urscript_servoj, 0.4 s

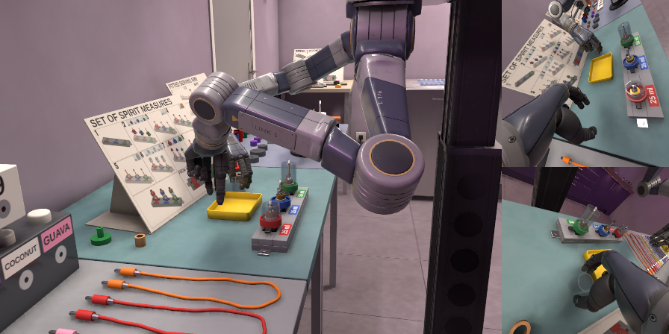R joints 26 65 -90 61 104 -85 -103, 451 -82 38, 0 0 -100, -70 71 0, 52, tips 15 13 124, 23 80 125, 6 80 125, -10 40 66, -21 39 60. L joints 87 52 -81 107 82 -82 -47, 393 271 133, 0 0 -100, -50 87 0, 46, tips 15 -16 124, 24 -77 125, 6 -77 125, -10 -40 66, -22 -39 60. Torso joints 657. Base. Camera 98 1115 447, 24 -93 -28, -97 -24 -4
servoj([0.4524, 1.1292, -1.5638, 1.0650, 1.8172, -1.4858, -1.7960]) # right
rq_move(118) # right
set_thumb([0.015, 0.013, 0.124]) # right
set_index([0.023, 0.080, 0.125]) # right
set_middle([0.006, 0.080, 0.125]) # right
set_ring([-0.010, 0.040, 0.066]) # right
set_little([-0.021, 0.039, 0.060]) # right
servoj([1.5251, 0.8990, -1.4072, 1.8654, 1.4260, -1.4358, -0.8246]) # left
rq_move(133) # left
set_thumb([0.015, -0.016, 0.124]) # left
set_index([0.024, -0.077, 0.125]) # left
set_middle([0.006, -0.077, 0.125]) # left
set_ring([-0.010, -0.040, 0.066]) # left
set_little([-0.022, -0.039, 0.060]) # left
set_torso([0.657])
set_base([0.000, 0.000, 0.0000])

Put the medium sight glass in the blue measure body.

servoj([0.4459, 1.1148, -1.5656, 1.0474, 1.8079, -1.4766, -1.8106]) # right
set_index([0.024, -0.078, 0.125]) # left
set_ring([-0.010, -0.040, 0.065]) # left
set_little([-0.021, -0.039, 0.060]) # left
set_base([0.000, 0.000, -0.0001])
